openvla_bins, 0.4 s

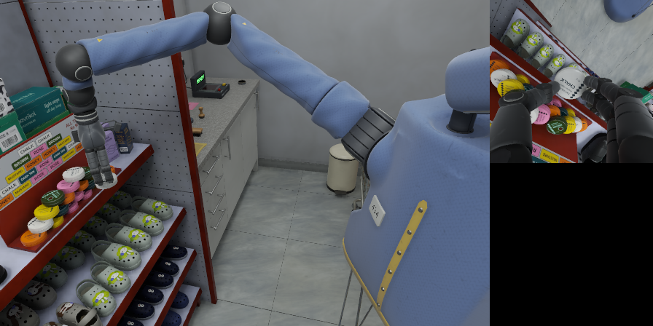R -439 31 1044, 3 85 52, 39 47 -79, 41, tips 0 -32 176, 15 32 178, -15 31 178. Base. Camera 1803, -5 -85 -53

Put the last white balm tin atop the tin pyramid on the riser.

53 116 117 130 129 128 45 128 128 128 128 128 128 128 128 128 128 128 128
